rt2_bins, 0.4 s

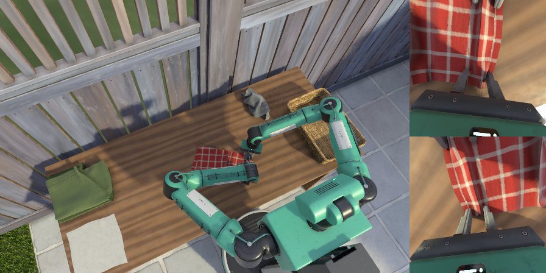R 507 -55 815, -12 10 -99, 64 77 0, 26. L 394 27 815, 11 -8 -99, -64 -77 -1, 40. Base. Camera 75 438 2326, 39 -19 -90, -43 -90 1

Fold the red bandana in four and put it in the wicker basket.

0 126 126 128 128 129 127 213 124 124 128 129 128 127 197 128 128 128
